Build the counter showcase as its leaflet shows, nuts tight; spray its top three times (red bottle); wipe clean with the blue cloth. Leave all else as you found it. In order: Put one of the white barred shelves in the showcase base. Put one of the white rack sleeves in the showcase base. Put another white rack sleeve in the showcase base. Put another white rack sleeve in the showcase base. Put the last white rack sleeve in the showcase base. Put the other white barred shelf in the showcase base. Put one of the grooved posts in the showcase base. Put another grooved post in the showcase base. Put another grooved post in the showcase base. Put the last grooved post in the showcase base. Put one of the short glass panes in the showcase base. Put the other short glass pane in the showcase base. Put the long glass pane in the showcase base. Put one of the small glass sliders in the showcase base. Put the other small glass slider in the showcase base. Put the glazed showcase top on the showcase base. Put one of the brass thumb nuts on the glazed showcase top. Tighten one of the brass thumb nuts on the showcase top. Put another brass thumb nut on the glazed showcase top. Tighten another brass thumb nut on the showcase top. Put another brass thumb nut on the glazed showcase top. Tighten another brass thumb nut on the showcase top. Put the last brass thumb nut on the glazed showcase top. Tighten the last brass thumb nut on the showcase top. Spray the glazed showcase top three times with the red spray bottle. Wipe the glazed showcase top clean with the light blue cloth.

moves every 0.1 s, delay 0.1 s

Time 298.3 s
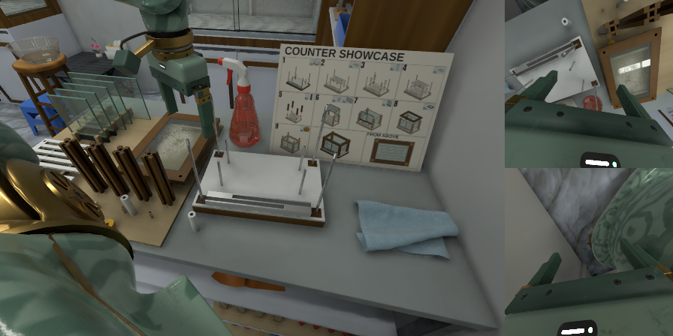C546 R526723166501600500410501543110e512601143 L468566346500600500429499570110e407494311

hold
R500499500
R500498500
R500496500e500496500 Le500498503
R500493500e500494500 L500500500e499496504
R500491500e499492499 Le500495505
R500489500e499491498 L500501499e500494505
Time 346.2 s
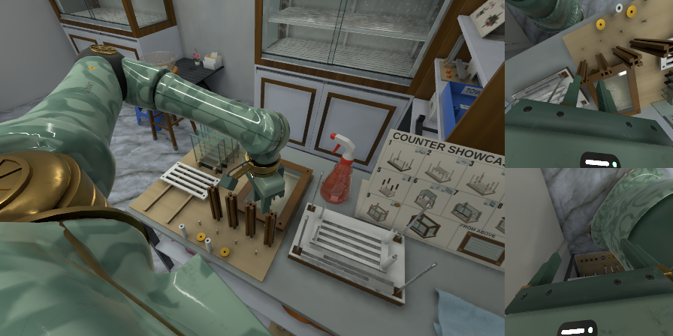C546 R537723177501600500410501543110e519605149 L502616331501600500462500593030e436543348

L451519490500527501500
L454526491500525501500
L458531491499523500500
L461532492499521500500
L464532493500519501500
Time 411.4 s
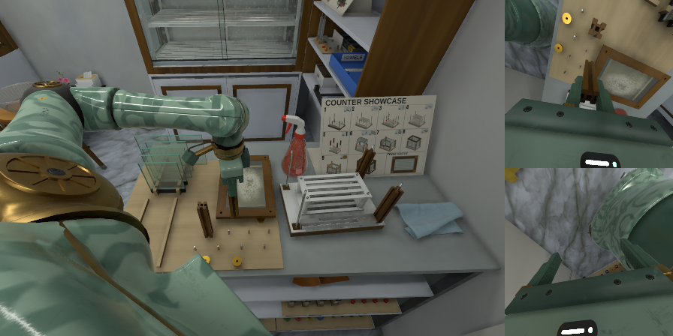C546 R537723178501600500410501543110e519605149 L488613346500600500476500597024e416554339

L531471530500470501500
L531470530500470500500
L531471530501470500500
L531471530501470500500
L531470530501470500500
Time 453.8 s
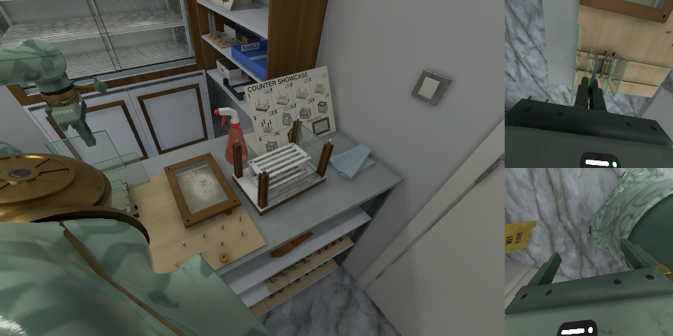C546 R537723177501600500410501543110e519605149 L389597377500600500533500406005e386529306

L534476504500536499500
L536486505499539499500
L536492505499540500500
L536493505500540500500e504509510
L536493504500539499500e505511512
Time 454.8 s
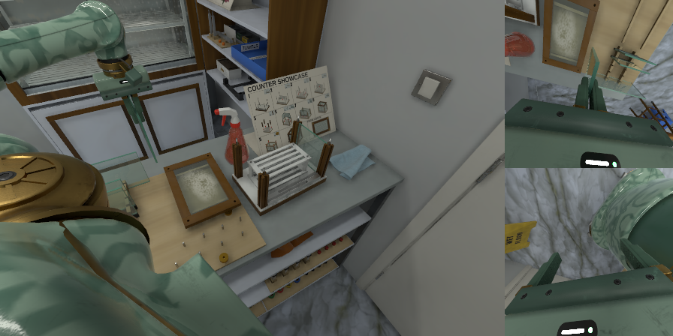C546 R537723177501600500410501543110e519605148 L428586382500600500408500462005e393536318

L536493503500539499500
L536493504500539500500
L535493505500539500500
L535494504500539500500
L535493504500539499500
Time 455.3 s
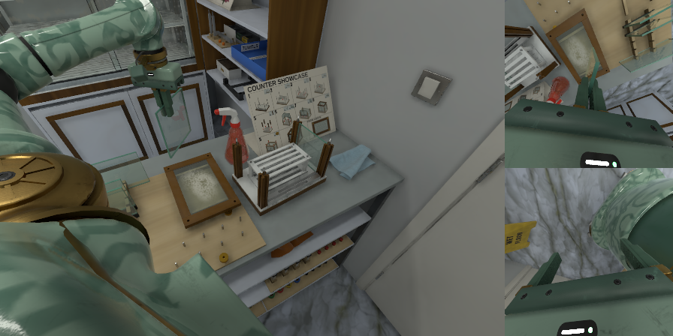C546 R537723177501600500410501543110e519605148 L445583384500600500404500529005e400538327

L535493504500540499500
L535493504500540500500
L536493504500539500500
L536493505501539499500
L535494505501539499500e525501516
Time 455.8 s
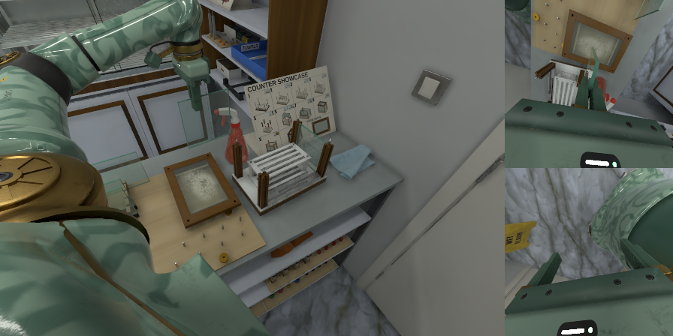C546 R537723177501600500410501543110e519605148 L465580386499600499452500588005e412542337

L535493504500539500500
L535492504500539500500
L535493504500540499500
L535494504500540499500
L535494504501539499500
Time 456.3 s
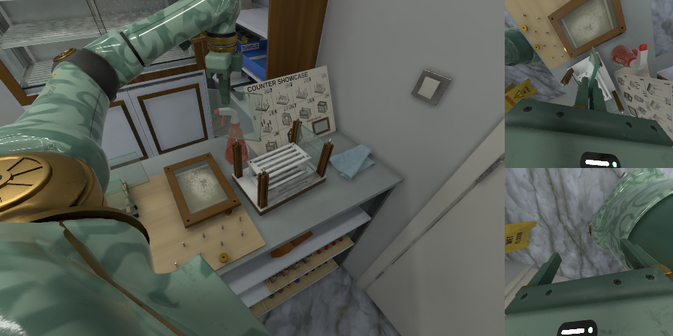C546 R537723177501600500410501543110e519604148 L486576389499600499534501594005e432543347

L535496504501539499500
L534501503500538499500
L528514503500532500500e524510503
L520526502500523500500
L510528501500512499500
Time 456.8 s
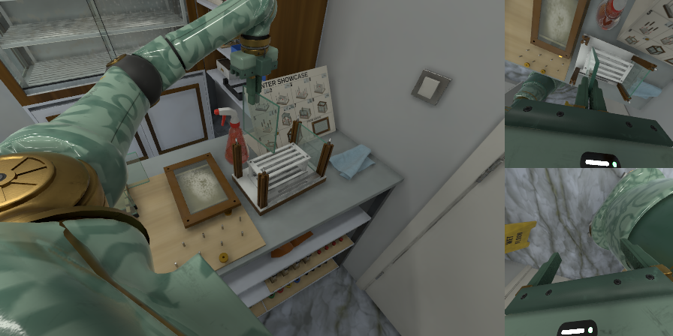C546 R537723177501600500410501543110e519604148 L502582391499600500583501555005e447549350

L502523500500504499500
L499512499
L499503499
hold
L500499499500500500500
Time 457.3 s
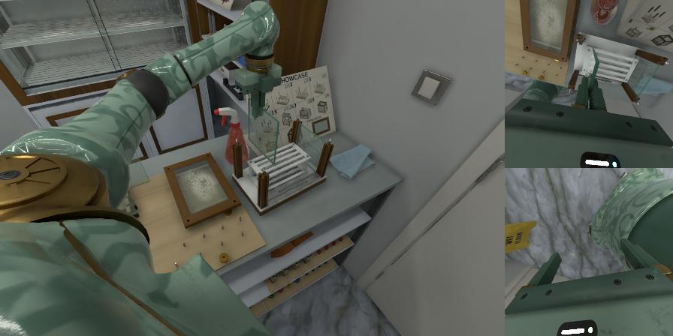C546 R537723177501600500410501543110e519604148 L503588391500600500585500552005e447553349

hold
L499499499
L493499497499500499500
L487500494498500498500
L483500492498500498500
L483500492498500498500
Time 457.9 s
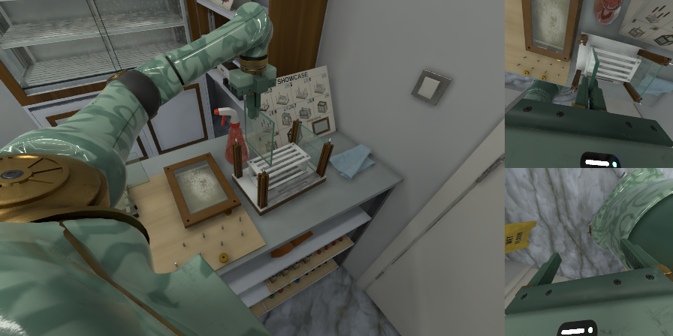C546 R537723177501600500410501543110e519604148 L498589388502600498585499552005e441553348

L485500493498500498500
L488500494498500499500
L493501496
L498502499
L500503500
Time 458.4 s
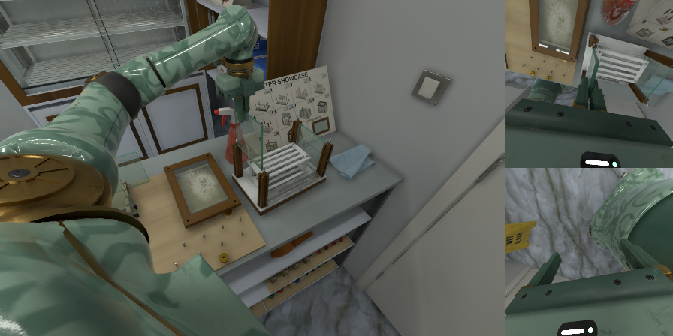C546 R537723177501600500410501543110e519604148 L493590386503600496585499552005e435553347

L500503500
L500502500
L499501500
L500501499501500500500
L502501497503500501500
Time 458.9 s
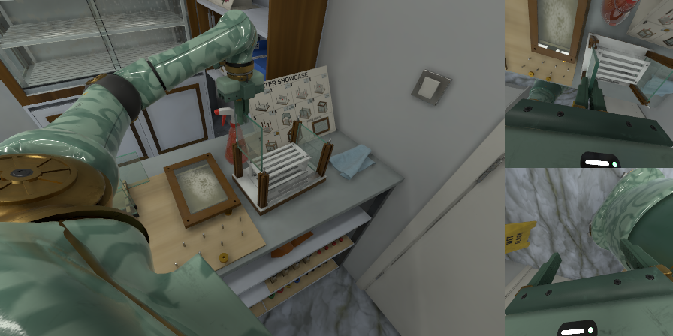C546 R537723177501600500410501543110e519604148 L493592386503600497585499552005e435554347

L502502496503500502500
L502503497502500502500
hold
L500500499
hold
